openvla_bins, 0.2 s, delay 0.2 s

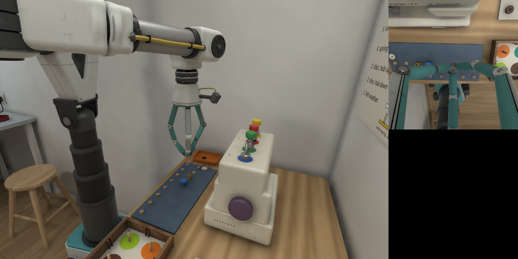R -21 65 615, -1 93 37, -81 21 -55, 12, tips 0 -11 198, 11 7 199, -12 6 199. Base. Camera 500, 1 -93 -36

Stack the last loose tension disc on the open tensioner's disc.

154 110 107 128 128 128 0 128 128 128 128 128 128 128 128 128 128 128 128
